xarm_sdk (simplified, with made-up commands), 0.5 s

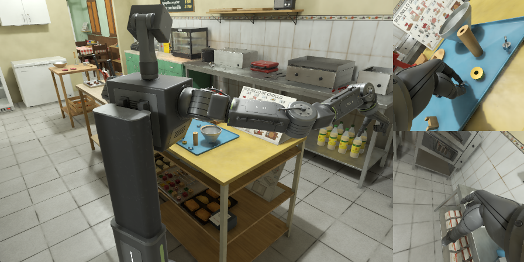R 486 -729 305, 1 1 -100, 52 -86 0, 61, tips 13 -11 103, 13 89 104, 5 36 63, -8 34 56, -18 32 50. L 571 245 30, 0 0 -100, -78 63 0, 2, tips 12 -29 105, 15 -49 105, 5 -37 54, -8 -34 49, -18 -34 44. Base. Camera -648 -621 765, 77 48 -42, 51 -86 -3
right.set_servo_cartesian([486.2, -729.2, 304.8, -179.7, -0.8, 31.1])
right.set_gripper_position(642)
right.move_thumb(12.8, -10.8, 103.2)
right.move_index(13.0, 89.3, 103.7)
right.move_middle(5.3, 36.1, 62.8)
right.move_ring(-8.0, 33.8, 55.6)
right.move_little(-17.7, 32.4, 49.6)
left.set_servo_cartesian([571.0, 244.8, 30.2, -179.8, 0.2, -129.0])
left.set_gripper_position(21)
left.move_thumb(12.4, -28.6, 104.6)
left.move_index(14.6, -49.5, 105.4)
left.move_middle(5.1, -37.0, 54.2)
left.move_ring(-8.0, -33.9, 49.0)
left.move_little(-17.9, -33.9, 44.0)
base.move(0.0, 0.0, 0.0)

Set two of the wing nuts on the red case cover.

right.set_servo_cartesian([485.7, -729.2, 304.9, -179.8, -0.9, 31.1])
right.set_gripper_position(644)
right.move_thumb(13.2, -10.5, 103.5)
right.move_index(12.9, 89.4, 104.0)
right.move_middle(5.4, 36.1, 63.3)
right.move_ring(-8.0, 33.9, 55.6)
right.move_little(-17.5, 32.4, 49.7)
left.set_servo_cartesian([570.8, 244.5, 70.8, -179.8, 0.2, -129.1])
left.set_gripper_position(0)
left.move_thumb(14.8, -45.2, 98.3)
left.move_index(16.1, -34.4, 99.3)
left.move_middle(5.1, -38.0, 52.4)
left.move_ring(-9.0, -35.5, 47.3)
left.move_little(-17.9, -35.1, 42.7)
base.move(0.0, 0.1, 0.0)
